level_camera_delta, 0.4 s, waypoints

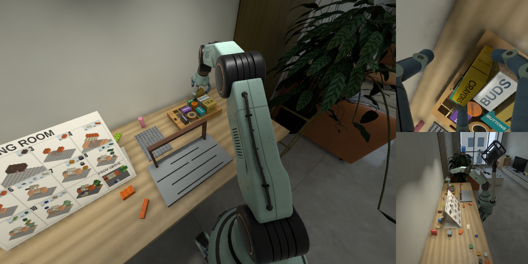R -2 479 752, -18 93 31, 56 35 -75, 93, tips 0 -53 147, 47 28 147, -47 29 147. Base. Head -36 49. Camera 1529, 0 75 66, 100 0 0

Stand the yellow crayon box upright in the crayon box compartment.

R500498500501499499498t500500500i500500500m501497499 B500501500 E500500
